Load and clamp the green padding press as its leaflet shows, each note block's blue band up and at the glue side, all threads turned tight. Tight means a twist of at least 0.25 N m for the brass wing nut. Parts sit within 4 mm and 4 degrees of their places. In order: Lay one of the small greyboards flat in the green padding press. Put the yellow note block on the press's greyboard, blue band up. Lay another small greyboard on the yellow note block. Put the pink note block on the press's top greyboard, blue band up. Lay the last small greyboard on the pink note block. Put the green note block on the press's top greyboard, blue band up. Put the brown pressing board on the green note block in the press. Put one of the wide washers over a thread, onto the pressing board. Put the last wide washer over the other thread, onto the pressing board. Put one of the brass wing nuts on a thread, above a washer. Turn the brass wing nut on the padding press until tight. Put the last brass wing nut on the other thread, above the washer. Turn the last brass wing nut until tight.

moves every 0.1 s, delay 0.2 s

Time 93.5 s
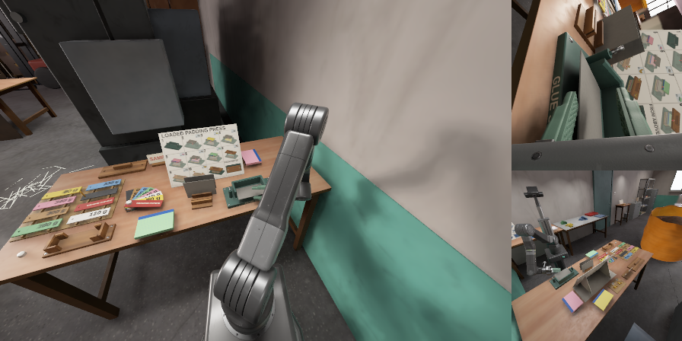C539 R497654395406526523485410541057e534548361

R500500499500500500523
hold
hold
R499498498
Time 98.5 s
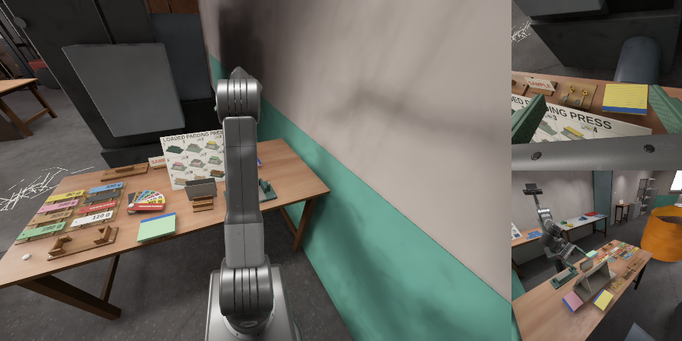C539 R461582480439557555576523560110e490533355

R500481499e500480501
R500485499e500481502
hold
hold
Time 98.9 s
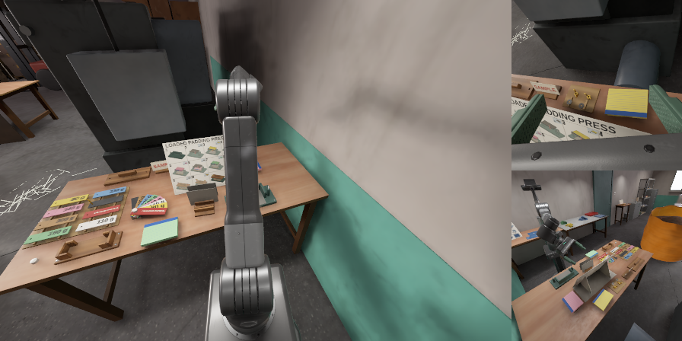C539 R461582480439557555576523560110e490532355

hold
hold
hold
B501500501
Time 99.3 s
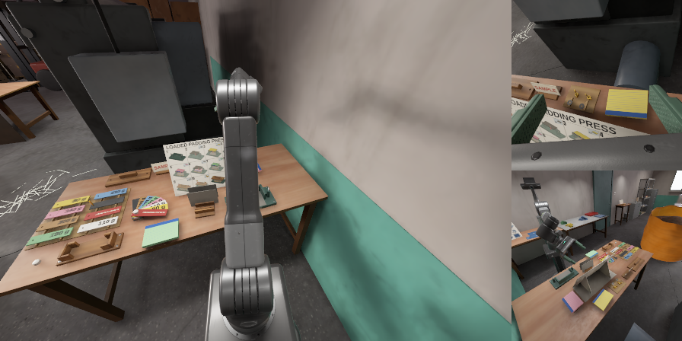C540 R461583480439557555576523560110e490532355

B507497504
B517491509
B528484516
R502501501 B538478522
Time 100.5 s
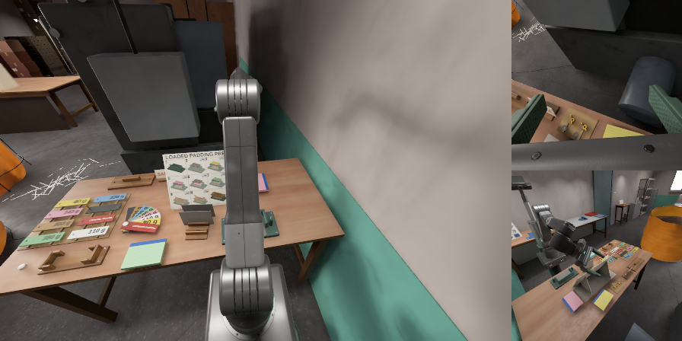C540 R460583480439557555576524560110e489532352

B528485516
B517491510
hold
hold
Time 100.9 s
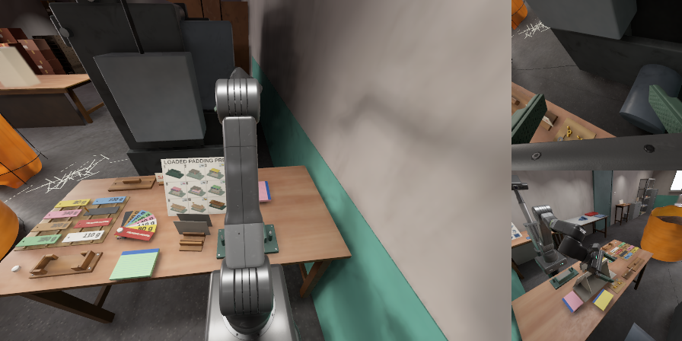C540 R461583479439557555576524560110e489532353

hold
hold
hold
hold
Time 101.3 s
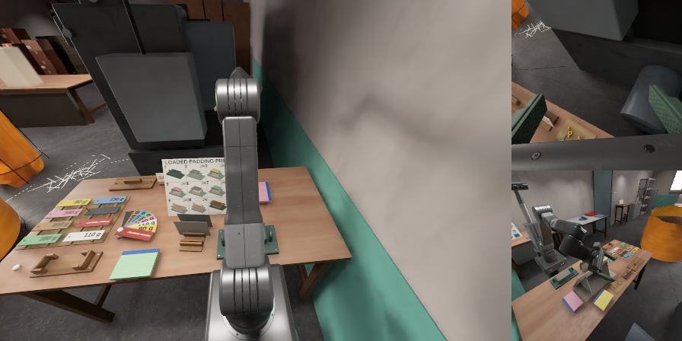C539 R461582480439557555576523560110e490532355

hold
R500501498500499500500
R499512496500495498500
R499525493501491496500
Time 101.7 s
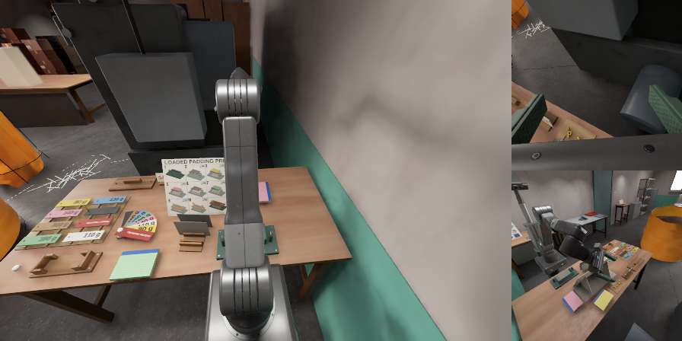C539 R461583480439557555576523560110e490532355

R499539490502486494500
R499549487502481493500
R498556486502479492500
R499557485502478491500
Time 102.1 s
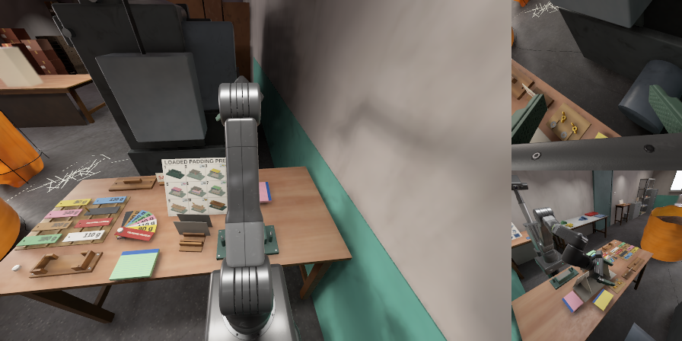C539 R460596477435561545567517572110e490535359

R499557484501478491500
R499557485501478491500
R499557485502479491500
R500557485502479492500
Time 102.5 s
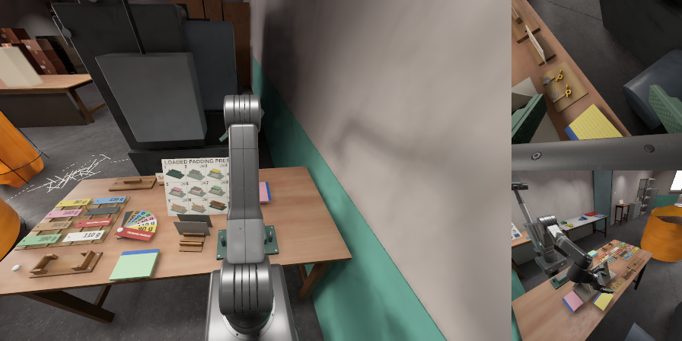C540 R459621471432569525541509591110e491544368

R500557485502478492500
R500557485502478491500
R500556486502479491500
R501552487502481492500
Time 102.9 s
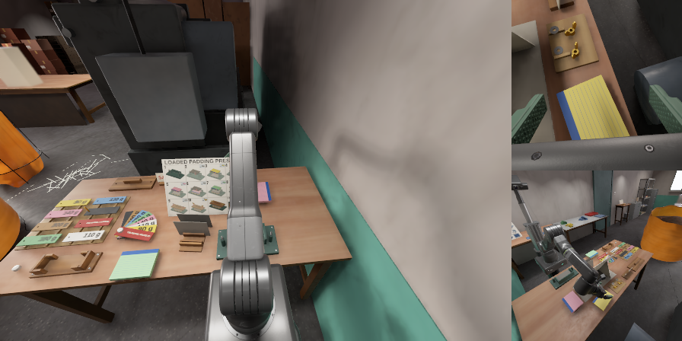C540 R459646465436577505511502599110e489557377

R502541490501485493500
R501528492501489495500
R500513495
R500503498
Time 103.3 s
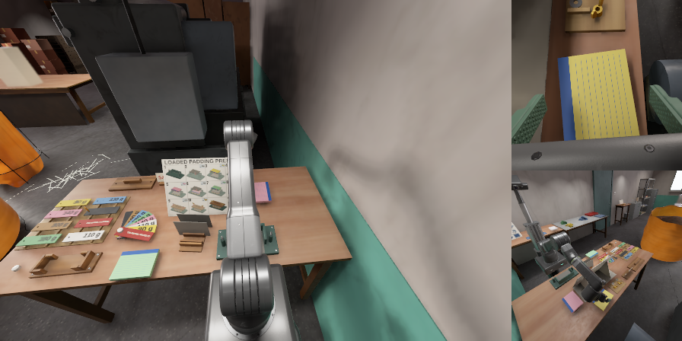C540 R460668460446584490483500599110e485571384

R501499499500500500500
hold
R499500499
R494507499
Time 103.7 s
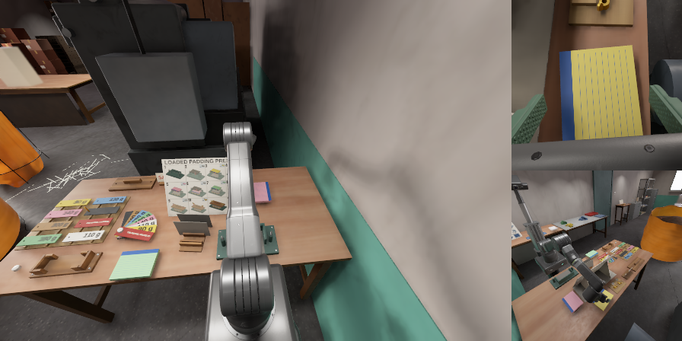C540 R460669460447584490482500598110e485571385

R490514498
R490519498
R493519498
R497518499
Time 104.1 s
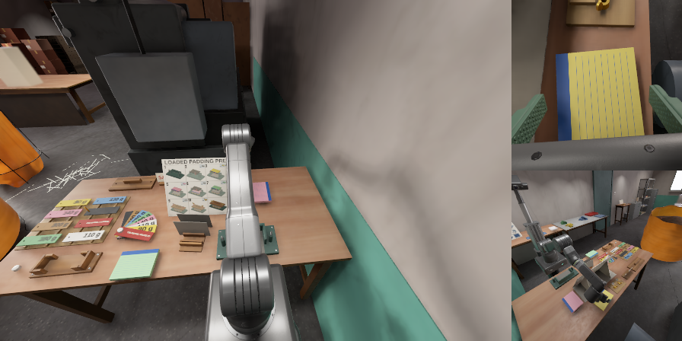C540 R457673460447584490482500598110e483573386

R499515499
R500508499
R500502499
hold
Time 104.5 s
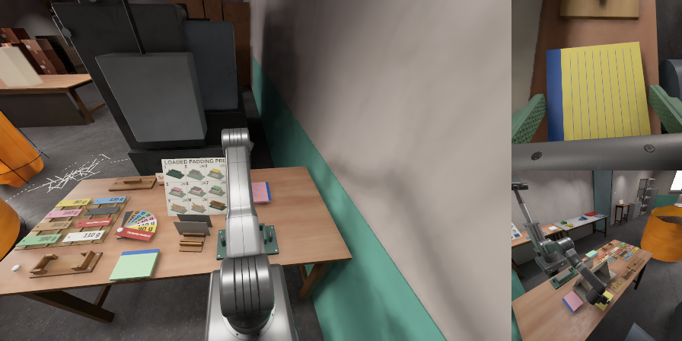C540 R456681459447584490482500598110e482578387

R500499499500500500487
hold
hold
hold
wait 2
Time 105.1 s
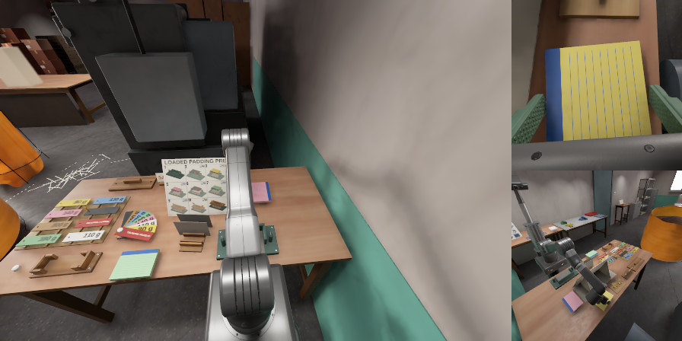C540 R456681459447584490482500598109e482579387

hold
R500499499500500500492
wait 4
R501499499
hold
hold
R501486499
R502472498500500502500
R504456498501500508500
R506447498502500515500
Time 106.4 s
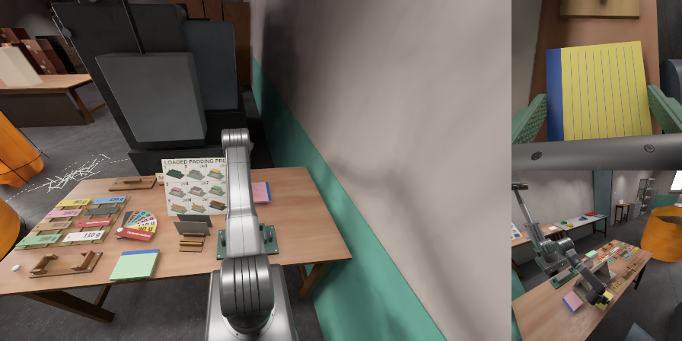C540 R456679459447584490482501598104e482578387

R509440498504499520500
R510438497505499521500
R511436495507499518500
R511436493509500514500
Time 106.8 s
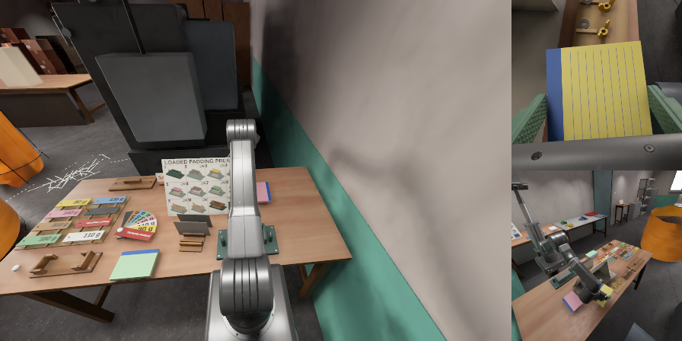C540 R458658459432573492482494598104e490567383

R511438489510500510500
R510441485510501507500
R509444479510501504500
R510448472511501500500
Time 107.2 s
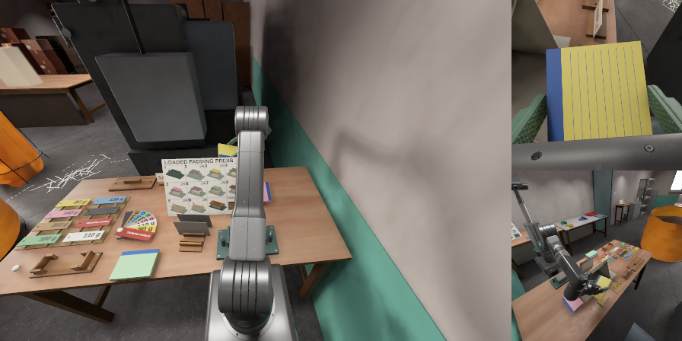C540 R463631456418557500485478596104e498552374

R511454464511502496500
R512462458510503493500
R513474451509502491500
R516487446507501489500
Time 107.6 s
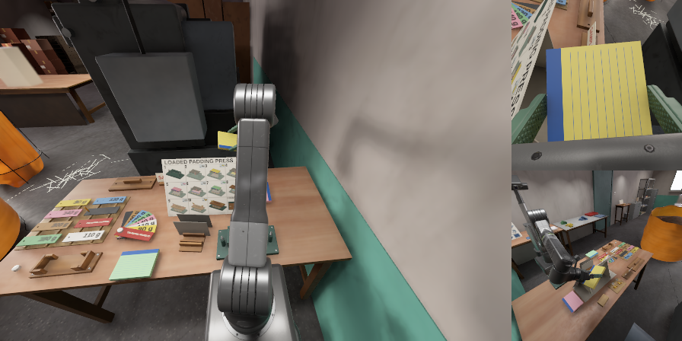C540 R467609445417555511487462592104e499533356

R518503445504501488500
R519517446501500488500
R519529449497498490500
R518537453494497492500
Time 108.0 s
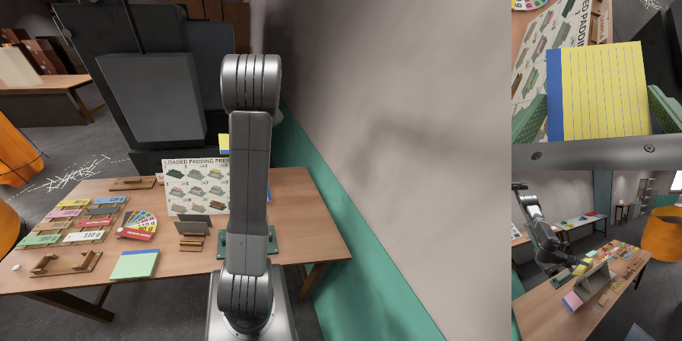C539 R473603423427565520484455588104e498518332

R517544459491497495500
R516548463488497496500
R515552468486497497500
R514553472485498497500
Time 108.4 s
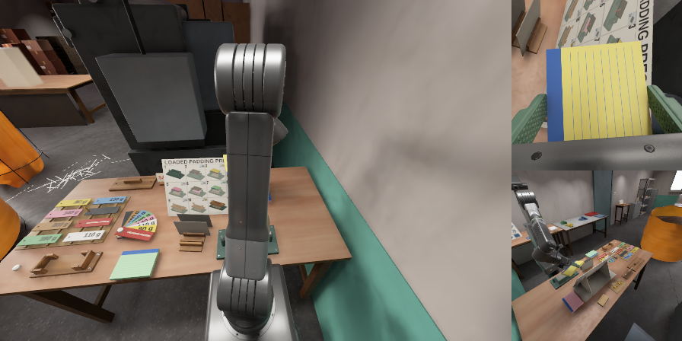C539 R481618403435575513476463590104e499515326

R514554476484498494500
R514552480485498491500
R511542486489498490500
R509529491493498491500
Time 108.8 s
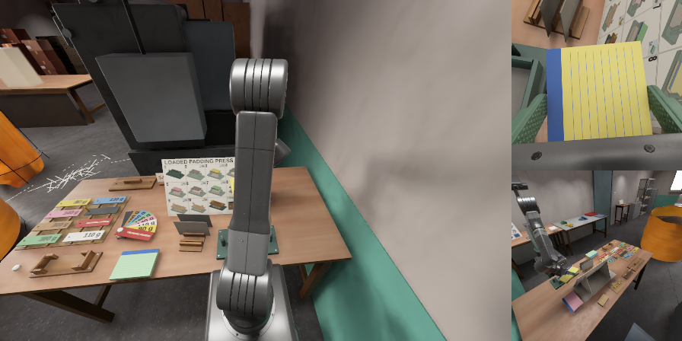C539 R487641391439579494471485595104e502522340

R505514494497498494500
R502504497
R500499499
hold
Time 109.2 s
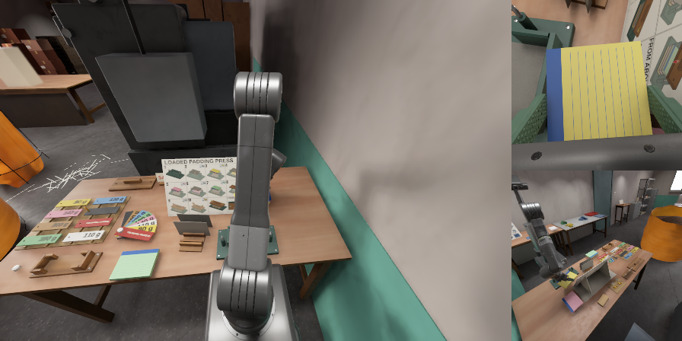C539 R491655386449584482468501595104e501528349

hold
hold
B497502499
B490506494
B479512488
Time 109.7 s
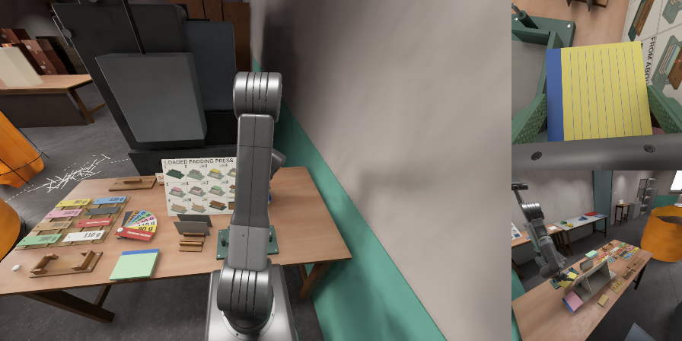C539 R491655386449584482468501595104e501528349

B469518481
B460523476
B453528472
B447531469
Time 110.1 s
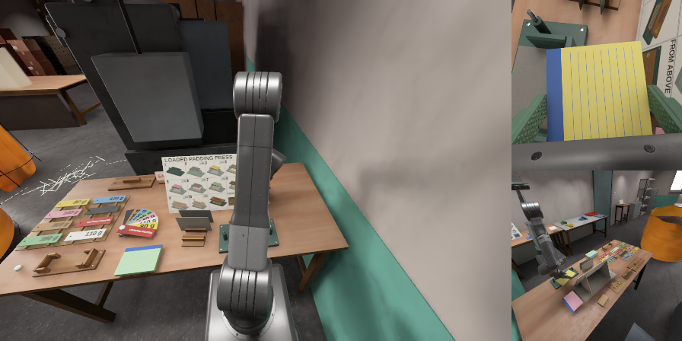C540 R491655386449584482468501595104e501528351

B445533467
B445533467
B447532469
B451529471
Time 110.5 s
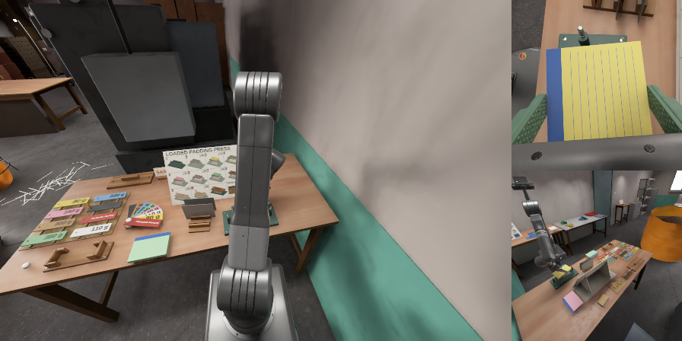C539 R491655386449584482468500595104e501528352

B458525474
B466520479
B475515485
B485509492
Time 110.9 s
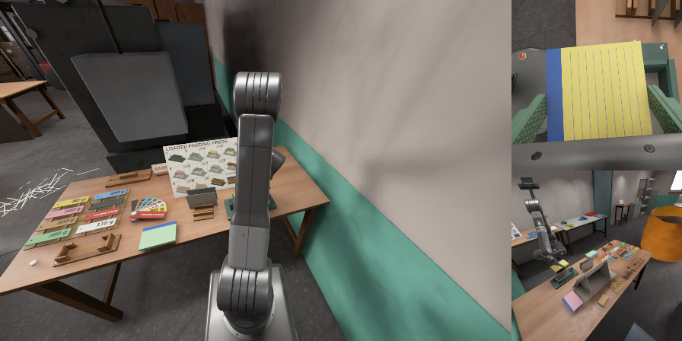C539 R491655387449584482468500595104e502528352

hold
hold
hold
hold
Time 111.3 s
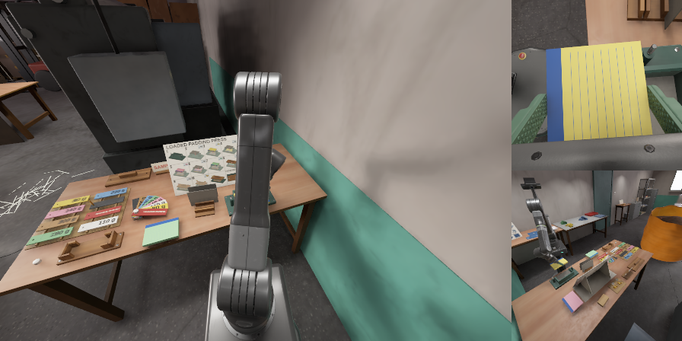C539 R491655387449584482468500595104e501528349

hold
R499503507
R498508517
R498512526
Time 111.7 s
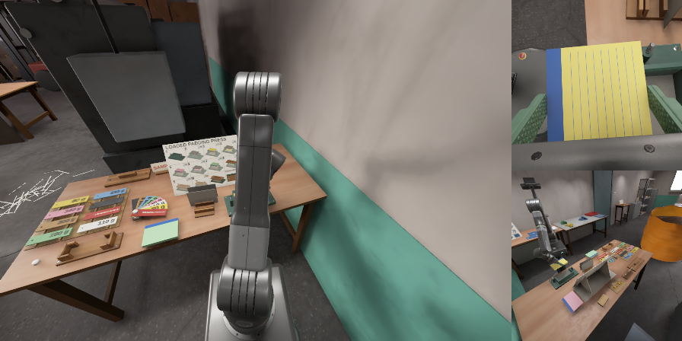C539 R491655387449584482468501595104e501528349

R497513530
R497512526
R498508518
R499503509
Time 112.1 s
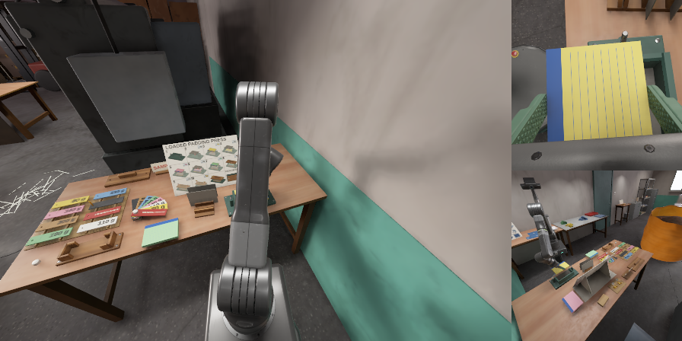C539 R490661398449584482468501595104e501534357

hold
R500499499
hold
R500501499
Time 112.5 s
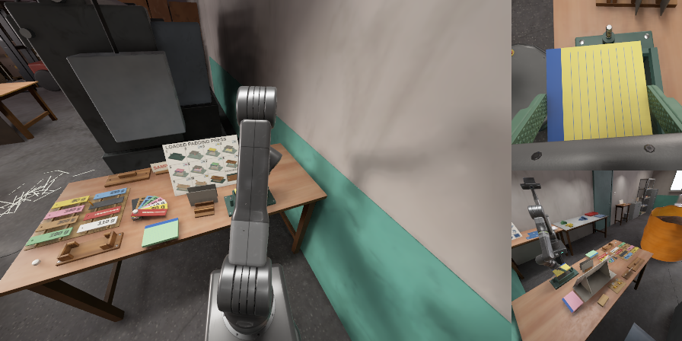C539 R490663402449584482468501595104e501537361

R500508499
R500517499
R500522499
R500522499
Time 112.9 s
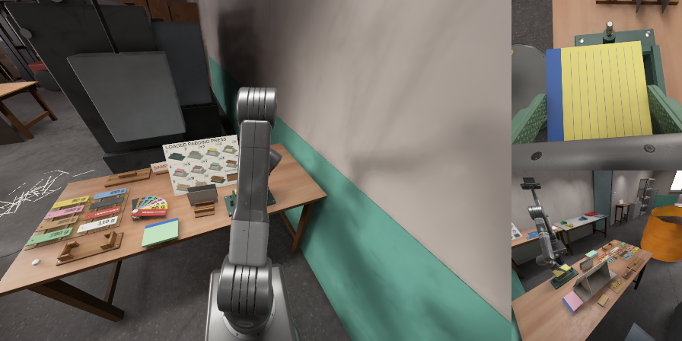C539 R490666402449584482468501595104e501538362

R500521499
R500521499
R499520499
R499518499500499500510
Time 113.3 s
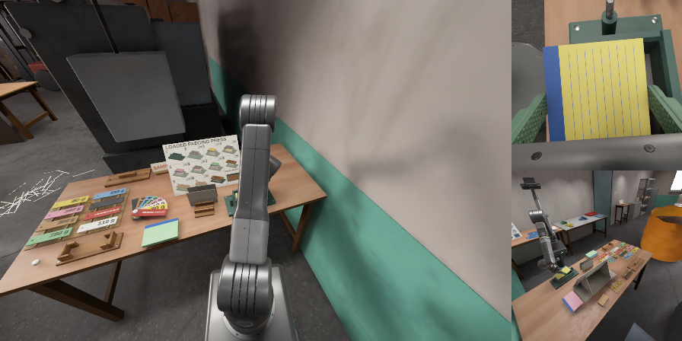C539 R490675402449584482468500595105e502544367

R499511498
hold
hold
R500499499501500500500
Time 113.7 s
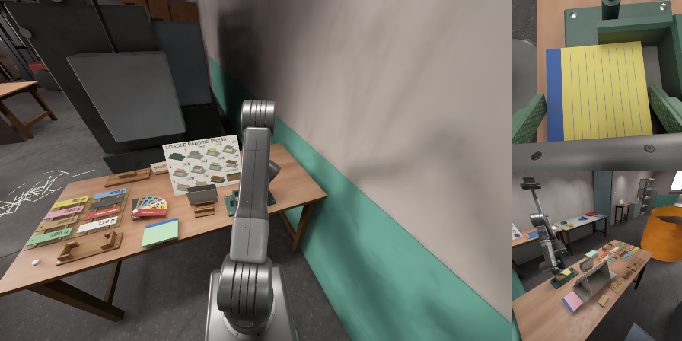C539 R490682402449584482467500594110e502549372

R500496499506500502500
R500493498511500504500
R501493497513500504500
R501493498512500504500
